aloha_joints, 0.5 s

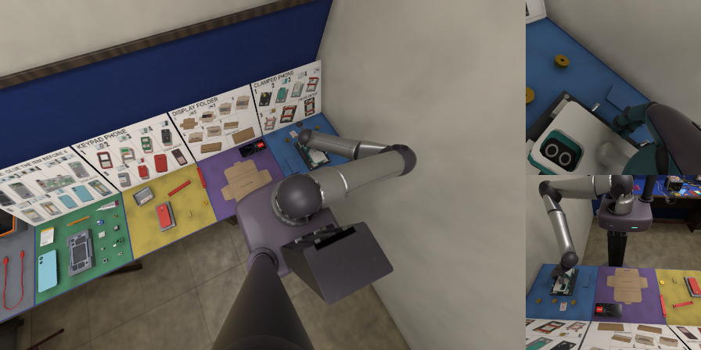R joints 91 98 54 107 34 -78 -55, 345 -335 50, 0 0 -100, 4 -100 0, 71, tips 15 3 125, 24 89 125, 6 89 126, -10 42 56, -22 42 51. Torso joints 876. Base. Camera -7 129 933, 33 -14 -93, -39 -92 0
[1.592, 1.719, 0.939, 1.868, 0.592, -1.357, -0.951, 0.74, 0.015, 0.003, 0.125, 0.024, 0.089, 0.125, 0.006, 0.089, 0.126, -0.010, 0.042, 0.056, -0.022, 0.042, 0.051, 0.876, 0.000, 0.000, 0.000]

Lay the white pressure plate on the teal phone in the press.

[1.579, 1.727, 0.926, 1.849, 0.593, -1.352, -0.957, 0.59, 0.016, 0.021, 0.124, 0.023, 0.079, 0.125, 0.006, 0.081, 0.125, -0.011, 0.042, 0.056, -0.022, 0.042, 0.051, 0.876, 0.000, 0.000, 0.000]
